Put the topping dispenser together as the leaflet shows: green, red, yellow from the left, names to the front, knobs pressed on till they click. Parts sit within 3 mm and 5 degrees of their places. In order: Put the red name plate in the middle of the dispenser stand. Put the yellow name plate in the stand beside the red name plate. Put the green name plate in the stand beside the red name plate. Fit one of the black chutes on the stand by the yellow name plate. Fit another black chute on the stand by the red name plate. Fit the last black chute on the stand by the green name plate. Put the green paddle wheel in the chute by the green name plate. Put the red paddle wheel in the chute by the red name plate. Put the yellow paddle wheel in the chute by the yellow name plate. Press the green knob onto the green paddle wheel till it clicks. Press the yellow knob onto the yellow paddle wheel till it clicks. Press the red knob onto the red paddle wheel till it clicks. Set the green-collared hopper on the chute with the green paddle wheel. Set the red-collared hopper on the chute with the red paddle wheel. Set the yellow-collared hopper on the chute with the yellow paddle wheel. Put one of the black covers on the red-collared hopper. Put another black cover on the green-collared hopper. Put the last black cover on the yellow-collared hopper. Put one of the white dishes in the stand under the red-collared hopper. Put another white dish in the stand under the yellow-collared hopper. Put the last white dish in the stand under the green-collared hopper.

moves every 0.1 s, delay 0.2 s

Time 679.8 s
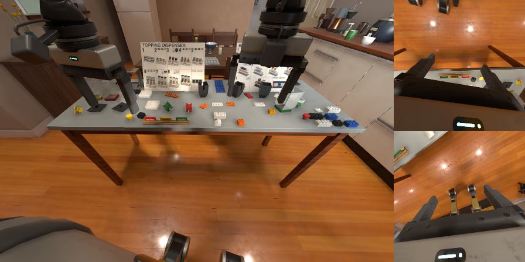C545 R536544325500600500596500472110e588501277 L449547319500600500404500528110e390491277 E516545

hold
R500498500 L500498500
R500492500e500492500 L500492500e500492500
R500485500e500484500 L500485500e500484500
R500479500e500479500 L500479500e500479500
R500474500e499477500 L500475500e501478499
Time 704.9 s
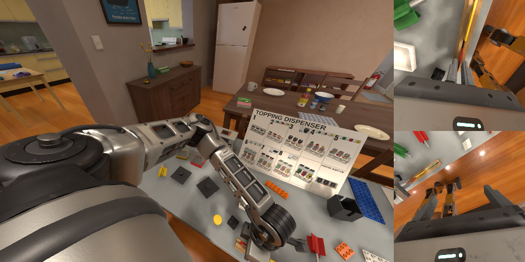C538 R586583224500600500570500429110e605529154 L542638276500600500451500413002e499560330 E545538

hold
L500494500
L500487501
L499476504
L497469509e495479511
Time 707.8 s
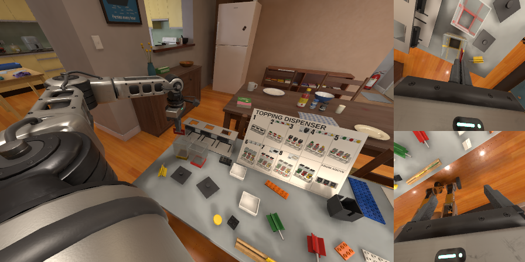C538 R586583224500600500570500429110e605529154 L476596377500600500476500403002e421534333 E545538

L461495530501497500500
L466496525
L477497518500498501500
L486498511
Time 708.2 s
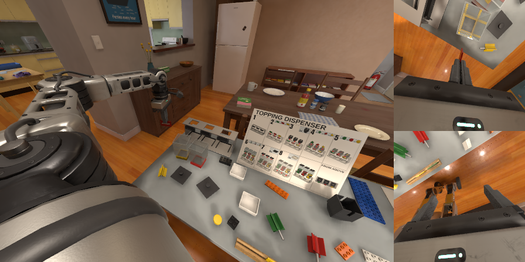C538 R586583224500600500570500429110e605529154 L459593391500600500481500402002e418534331 E545538

L494499505
hold
hold
hold
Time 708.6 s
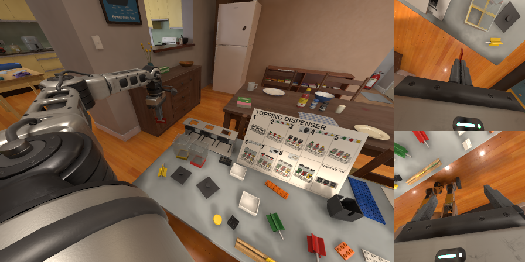C538 R586583224500600500570500429110e605529154 L453593395500600500482500402002e419534332 E545538

B500500496
B500500484
B500500467
L502500500 B500500452
R500500499 B500500441
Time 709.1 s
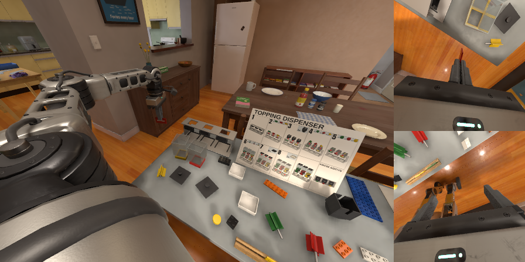C538 R586583224500600500570500429110e605529154 L453593395500600500482500402002e419534332 E545538

R500500499 L501500500 B500500435
B500500435
B500500440
B500500450
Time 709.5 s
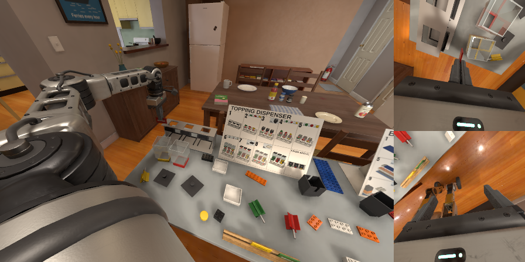C538 R586583224500600500570500429110e604529154 L454593395500600500482500402002e420534332 E545538

B500500465
L499500500 B500500482
R500500501 L498500500
L498500500
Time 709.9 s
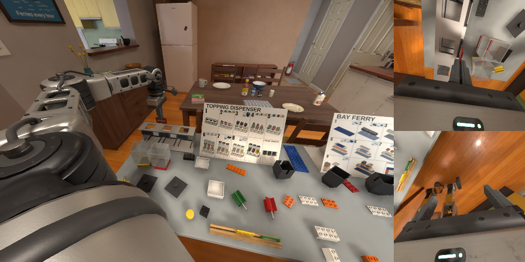C538 R586583224500600500570500429110e604529153 L454593395499600500482500402002e421534333 E545538

hold
hold
L500501500
L499506500
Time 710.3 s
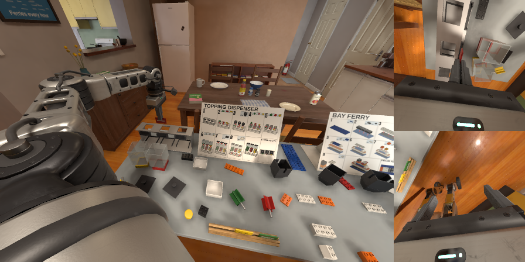C538 R586583224500600500570500429110e605529154 L453593395500600500482500402002e419534332 E545538

L498513500
L498523501500499500500
L498530501
L498526500
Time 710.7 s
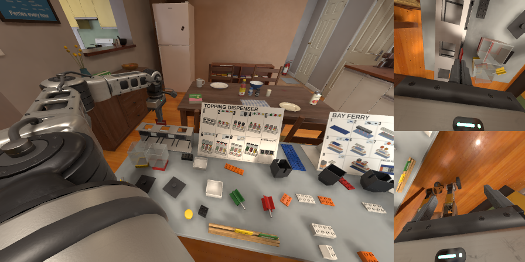C538 R586583224500600500570500429110e605529154 L453597395499600500482500402002e419534332 E545538

L499517500
L500508500
hold
hold
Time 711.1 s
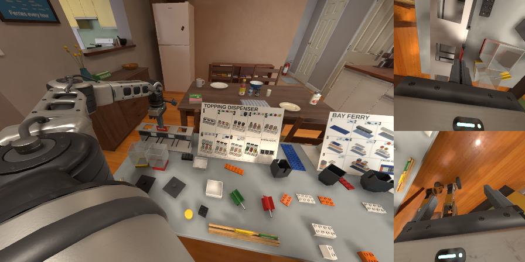C538 R586583224500600500570500429110e605529154 L452606395500600500483500401002e420536333 E545538

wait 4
L500500499500500501500
L499501498500500502500
L497502497501499504500
L496503497501499506500
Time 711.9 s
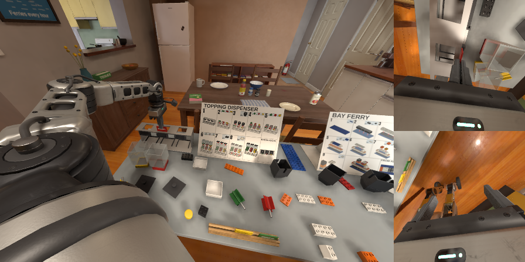C538 R586583224500600500570500429110e605529154 L452607395499600500483500401002e420536333 E545538

L497503497500499505500
L498503498500500504500
L499504499
L500505500
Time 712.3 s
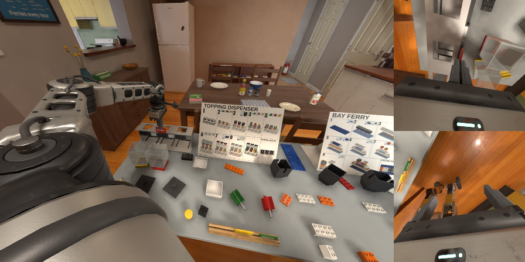C538 R586583224500600500570500429110e605529154 L451608394492600501484499401002e420536333 E545538

L501504502
L502502503
L504500502
L505501500500500499500
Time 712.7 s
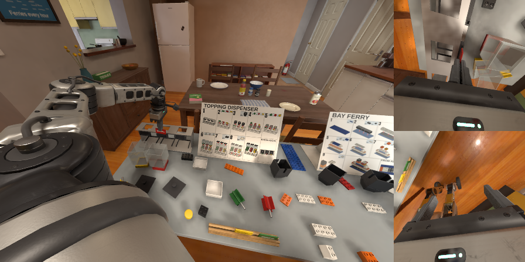C538 R586583224500600500570500429110e605529154 L451609394490600501484499401002e421536333 E545538

L504503500500500496500
L500506500500500494500
L499508500499500493500
L499509499499500494500
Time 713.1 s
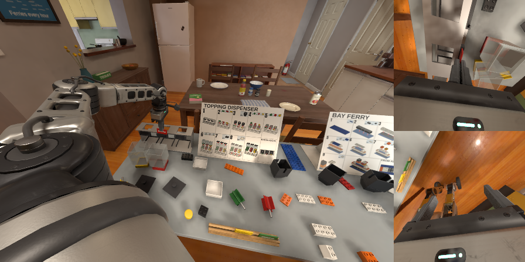C538 R586583224500600500570500429110e605529154 L452610394491600501484499401002e422536333 E545538

L499507499
L500506499500500499500
L500505500
L500503500
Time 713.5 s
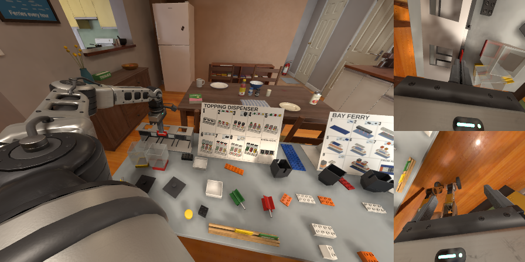C538 R586583224500600500570500429110e605529154 L452613394500600500484500401002e421537333 E545538

L500501500
hold
hold
L500500500500500500514
L500499500
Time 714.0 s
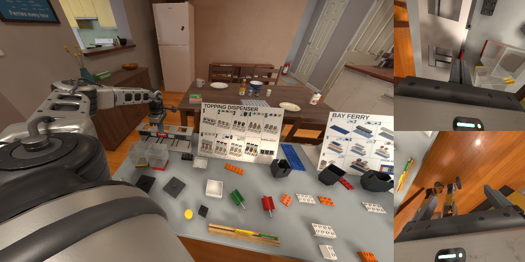C538 R586583224500600500570500429110e605529154 L452615394501600499484500401002e421537333 E545538

L500494500
L500488500
L502478499
L506472496
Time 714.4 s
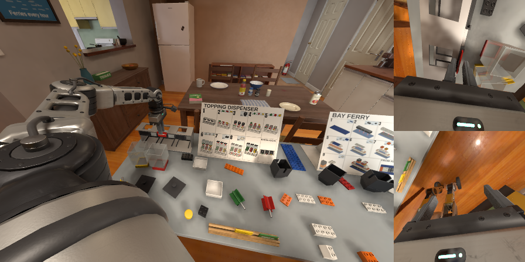C538 R586583224500600500570500429110e605529154 L452613394501600500484500401016e421537333 E545538

L515478488
L526489479
L535496473
L539499469500500500514
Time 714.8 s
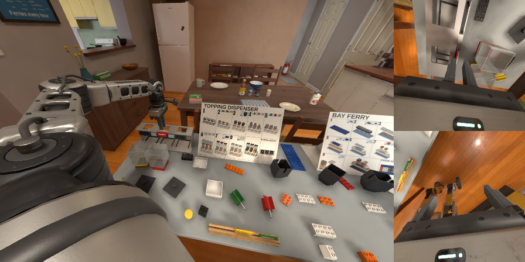C538 R586583224500600500570500429110e605529154 L455604391501600500484500401016e418535331 E545538

L540501467
L541501466
L540502465
L539503464
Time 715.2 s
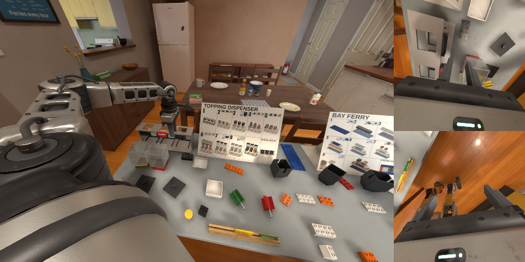C538 R586583224500600500570500429110e605529154 L473603376501600500484500401030e418535331 E545538

Re499500500 L538504464e515499510
L537505463
L536505462
L535506461
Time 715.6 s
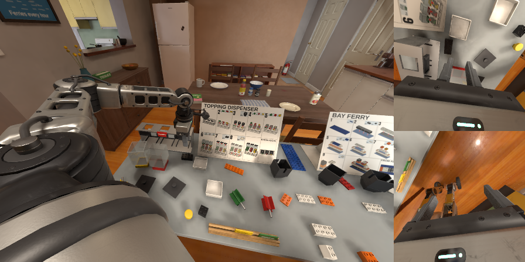C538 R586583224500600500570500429110e605529154 L488604363500600500484500401030e423536334 E545538

L534506460
L533507460
L532508459
L531509458e536504511
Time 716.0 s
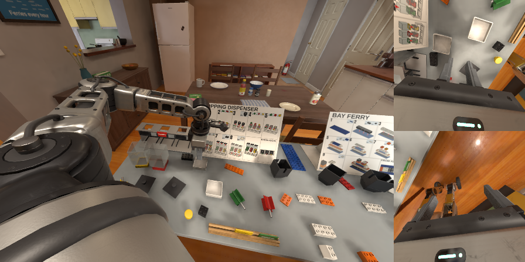C538 R586583224500600500570500429110e605529154 L505607343501600500483500401030e433537339 E545538

L530510458e540505509
L529510458
L528511457
L527512456500500500500
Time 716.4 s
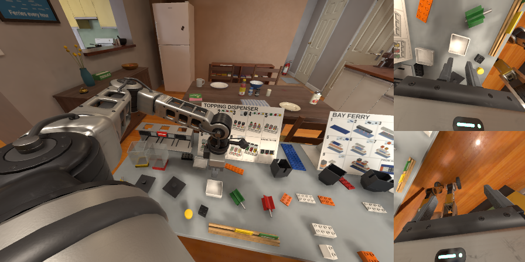C538 R586583224500600500570500429110e605529154 L517610327500600500483500401030e448539344 E545538

L526512455
L524513455
L523513456
L523513458e545514486
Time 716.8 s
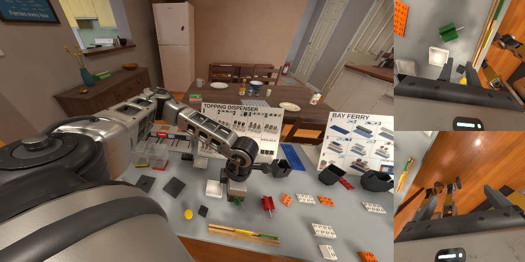C538 R586583224500600500570500429110e605529154 L530617306500600500483500401030e468546344 E545538

L519516465
L513519475
L506518487
L502513496
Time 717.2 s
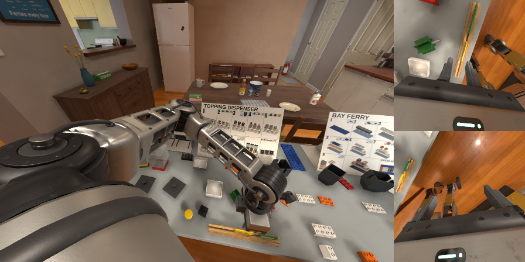C538 R586583224500600500570500429110e605529154 L539623289500600500484500401030e487553339 E545538

L500507500
L500502500500500500500
hold
L500500500
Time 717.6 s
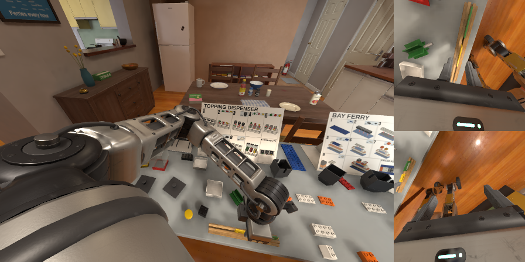C538 R586583224500600500570500429110e605529154 L540628287500600500484500401030e490557336 E545538

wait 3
L500504500500501500500
L500510501500502500500
L499516500500503500500
L499520500500503500500
L500517500
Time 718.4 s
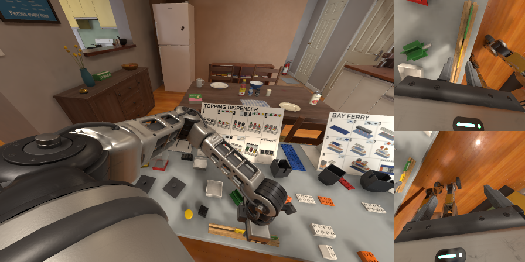C538 R586583224500600500570500429110e605529154 L540630287500600500482500402030e490558336 E545538

L500512500
L500506500
hold
hold
